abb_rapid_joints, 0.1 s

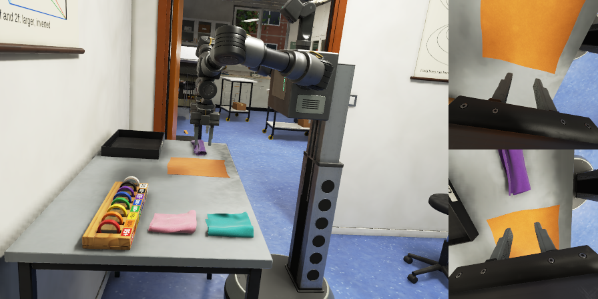R joints 102 6 -110 106 -69 6 100, 458 -52 137, 0 0 -100, -100 2 0, 43. L joints 103 26 -113 116 -69 3 87, 463 183 137, 0 0 -100, -100 2 0, 42. Torso joints 801. Base. Camera 566 1561 464, -13 -96 -25, -99 11 9
T_ROB_R: MoveAbsJ [101.7,6.3,-110.2,105.9,-68.8,6.3,99.7], vmax, fine, tool0;
T_ROB_R: g_MoveTo 43.2;
T_ROB_L: MoveAbsJ [102.9,25.8,-113.4,115.8,-69.1,3.0,87.1], vmax, fine, tool0;
T_ROB_L: g_MoveTo 42.3;
Set_torso [801.3];
Set_base [0.0,0.0,0.0];

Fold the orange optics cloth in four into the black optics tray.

T_ROB_R: MoveAbsJ [98.9,5.6,-111.5,104.5,-67.9,3.5,99.1], vmax, fine, tool0;
T_ROB_L: MoveAbsJ [99.9,25.5,-114.4,114.2,-68.0,0.1,85.1], vmax, fine, tool0;
Set_base [0.1,0.0,0.0];
